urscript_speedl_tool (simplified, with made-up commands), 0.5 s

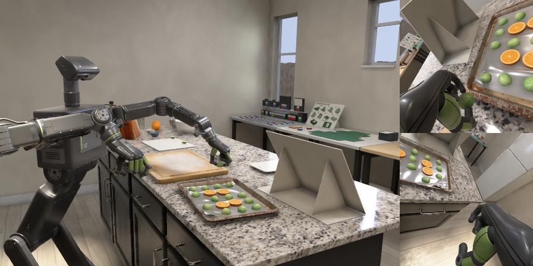R -224 358 1111, 0 100 -1, 97 0 -25, 30, tips 16 16 107, 16 78 108, 6 44 74, -10 40 66, -21 39 60. L 98 460 1598, 0 100 0, -91 0 42, 18, tips 16 -23 107, 17 -68 108, 7 -44 67, -10 -41 59, -21 -40 54. Base. Camera 534, 0 18 98, 100 0 0

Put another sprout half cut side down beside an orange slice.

right: speedl(in_tool([-0.002, 0.000, 0.001, 0.00, 0.00, 0.00]), a=5)
right: rq_move(176)
right: set_thumb([0.000, 0.000, 0.000])
right: set_index([0.000, 0.000, 0.000])
right: set_middle([0.000, 0.000, 0.000])
right: set_ring([0.000, 0.000, 0.000])
right: set_little([0.000, 0.000, 0.000])
left: speedl(in_tool([0.172, -0.191, 0.011, 0.00, 0.00, 0.33]), a=5)
left: rq_move(247)
left: set_thumb([0.000, 0.000, 0.000])
left: set_index([0.000, 0.000, 0.000])
left: set_middle([0.000, 0.000, 0.000])
left: set_ring([0.000, 0.000, 0.000])
left: set_little([0.000, 0.000, 0.000])
set_base([0.000, 0.000, 0.000])
